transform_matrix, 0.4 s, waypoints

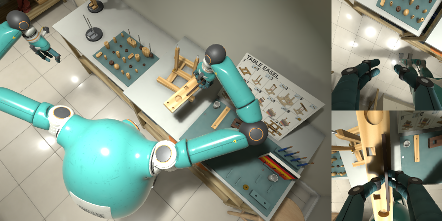R 448 -271 286, 6 9 -99, -47 -88 -10, 0, tips 0 -10 145, 12 8 146, -12 8 146. L 341 441 302, 0 0 -100, 0 -100 0, 30, tips 0 25 146, 12 -23 147, -12 -23 147. Base. Camera -25 -278 1102, 33 13 -93, 32 -95 -2
right matrix: 0.883 -0.466 0.056 0.448 -0.469 -0.879 0.089 -0.271 0.008 -0.105 -0.994 0.286; gripper: 0.000; thumb: 0.000 -0.010 0.145; index: 0.012 0.008 0.146; middle: -0.012 0.008 0.146
left matrix: 1.000 -0.003 -0.002 0.341 -0.003 -1.000 0.000 0.441 -0.002 0.000 -1.000 0.302; gripper: 0.030; thumb: 0.000 0.025 0.146; index: 0.012 -0.023 0.147; middle: -0.012 -0.023 0.147
base: 0.000 0.000 0.000

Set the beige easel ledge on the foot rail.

right matrix: 0.376 -0.926 0.034 0.516 -0.926 -0.374 0.049 -0.208 -0.033 -0.050 -0.998 0.328; thumb: 0.000 0.018 0.128; index: 0.012 -0.014 0.135; middle: -0.012 -0.013 0.135
left matrix: 1.000 -0.003 -0.002 0.341 -0.003 -1.000 -0.001 0.441 -0.002 0.001 -1.000 0.302
